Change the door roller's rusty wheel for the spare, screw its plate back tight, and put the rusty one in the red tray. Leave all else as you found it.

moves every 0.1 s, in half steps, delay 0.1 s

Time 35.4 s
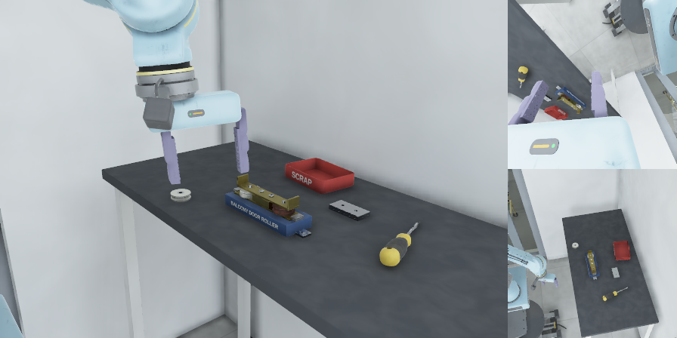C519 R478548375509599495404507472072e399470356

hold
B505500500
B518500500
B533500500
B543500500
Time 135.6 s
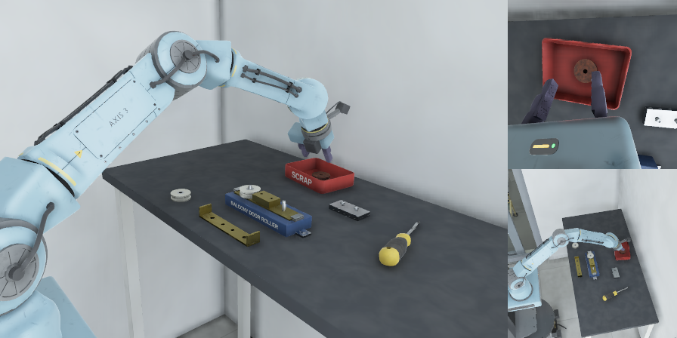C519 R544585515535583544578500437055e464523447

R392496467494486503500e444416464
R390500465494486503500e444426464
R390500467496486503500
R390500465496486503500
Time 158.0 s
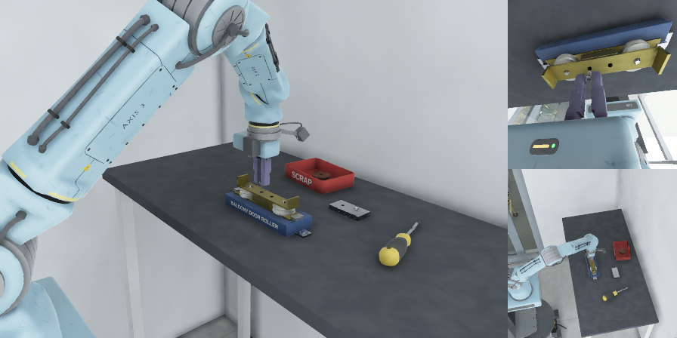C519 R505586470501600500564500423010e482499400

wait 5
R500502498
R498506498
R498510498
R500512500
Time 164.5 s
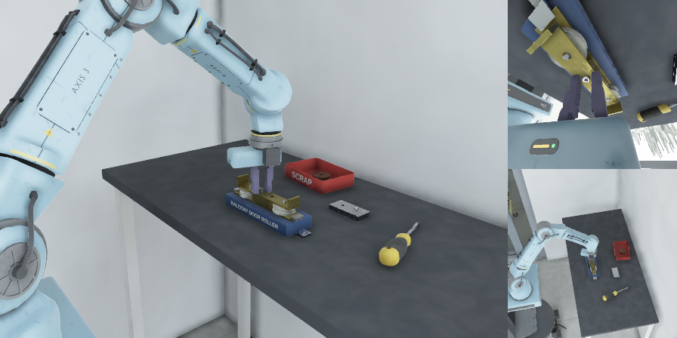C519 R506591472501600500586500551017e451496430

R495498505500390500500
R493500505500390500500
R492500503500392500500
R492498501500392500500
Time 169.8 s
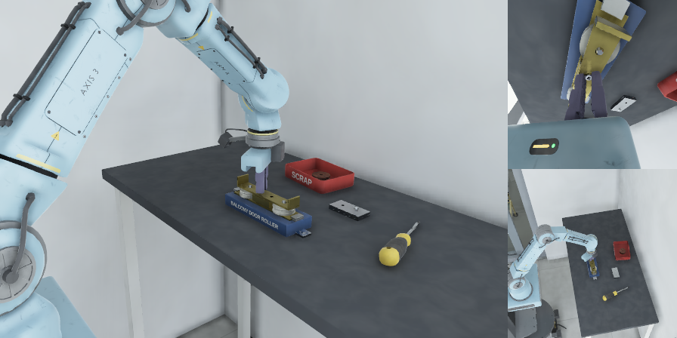C519 R505590472501600500541499591010e455494424

R503502495500610500500
R503502495500610500500
R501502494500610500500
R501502494500610500500
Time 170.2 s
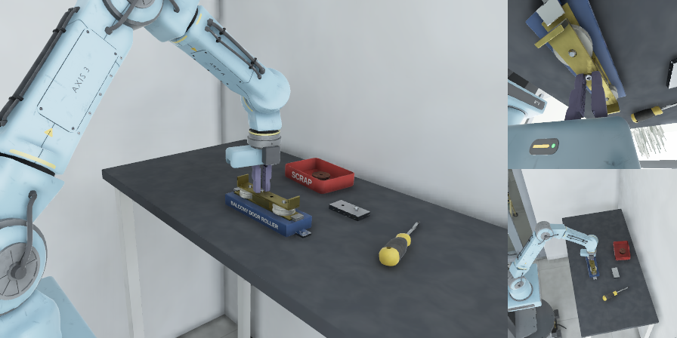C519 R505590471500600499595500530010e449496430

R499502494500610500500
R499504494500608500500
R499504494500608500500
R499502496498582500500
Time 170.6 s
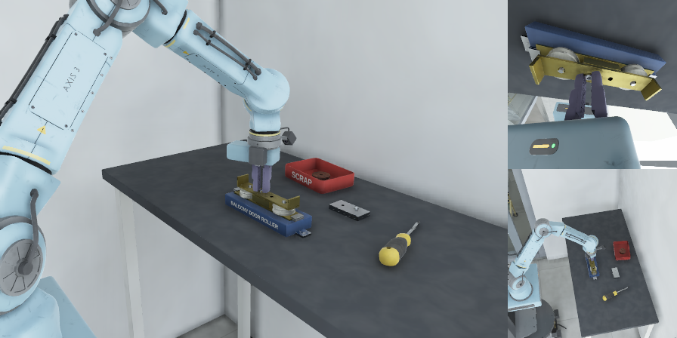C519 R505590470500600500586500449010e443499436

R500502498498552500507
R502502498500526500500
hold
R500502500
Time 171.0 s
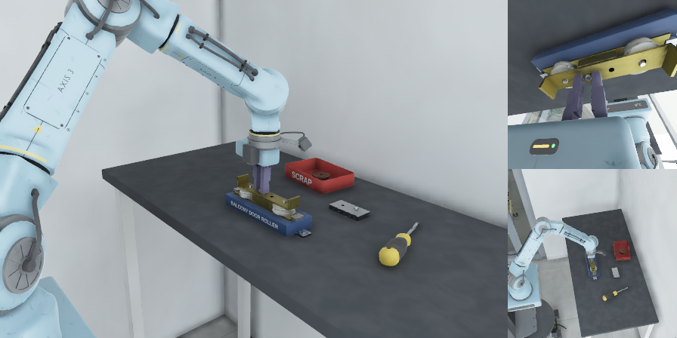C519 R505590470499600500555500417016e439501440

R500502500500494500500
R504500499500464500500
R508500499500428500500
R506500501500404500500
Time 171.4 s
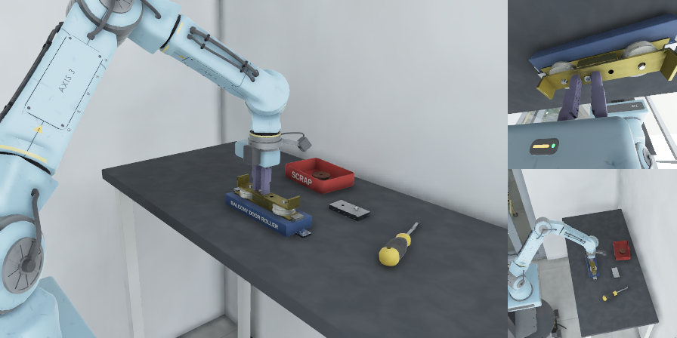C519 R506590470499600500564500424017e440501439

R503500506500392500500
R501498508502388500500
R501498510502388500500
R499498508500388500500
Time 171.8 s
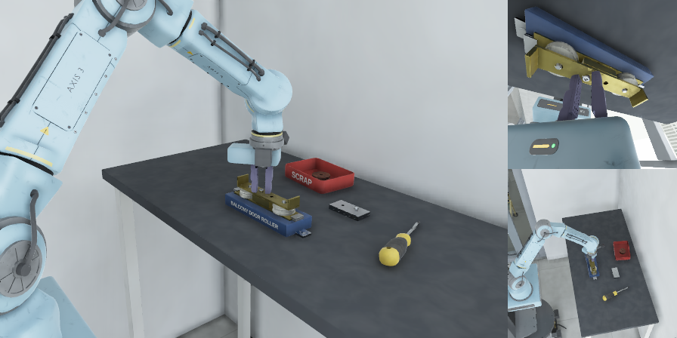C519 R506590471500600500600500490017e447498433

R497500508500388500500
R495500507500390500500
R495500505500390500500
R493500505500390500500
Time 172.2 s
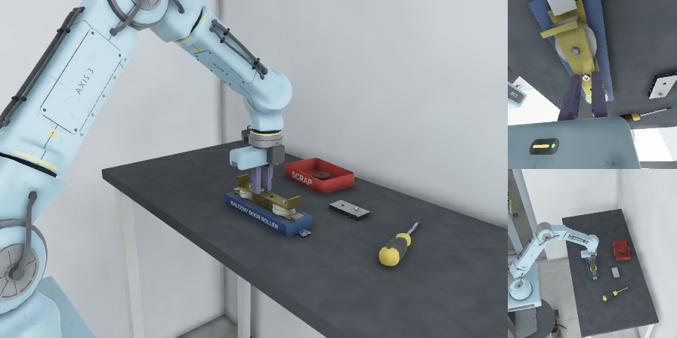C519 R506590473500600500566500575017e454495427

R492500503500390500500
R492500501500390500500
R492500499500390500500
R492498497500390500500
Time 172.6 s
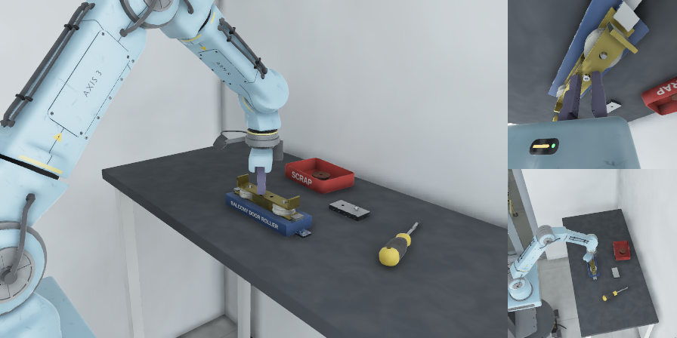C519 R504590473500600500498500600017e458494423

R493500497502390500500
R493500495502390500500
R495500493500390500500
R495500493500388500500
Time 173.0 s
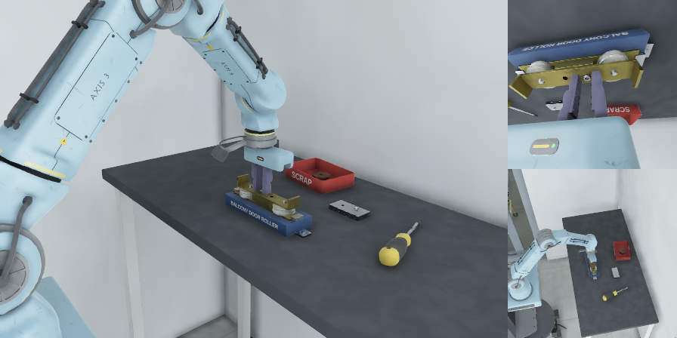C519 R503590472500600501425500566017e463494417

R499500492500390500500
R501500492500390500500
R501500492500390500500
R503500493500388500500
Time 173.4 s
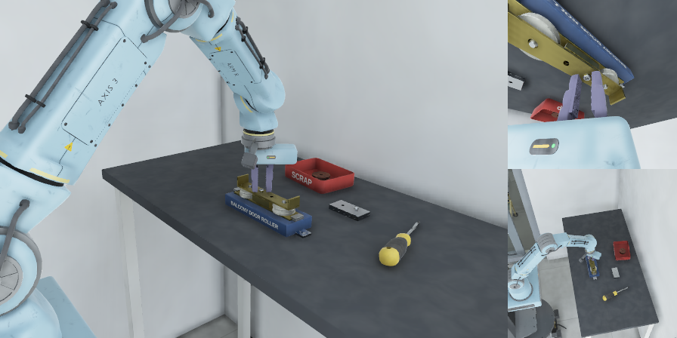C519 R502590471500600500401500488017e468494412

R503500493500390500500
R505500495500392500500
R507500495502392500500e532514473
R508500497502396500500e533516475
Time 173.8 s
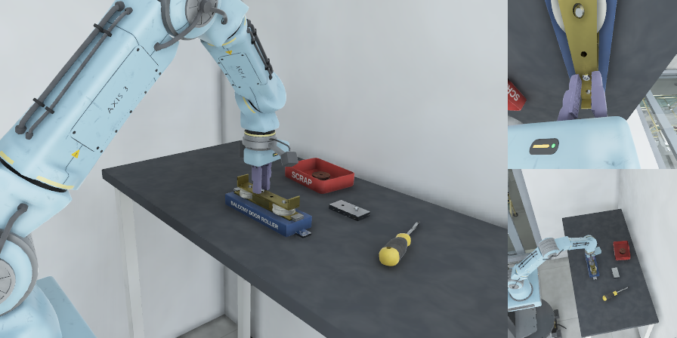C519 R503590469500600500443499418017e474495407

R508500497500394500500
R506500501500396500500
R508500503500398500500
R507498503500412500500
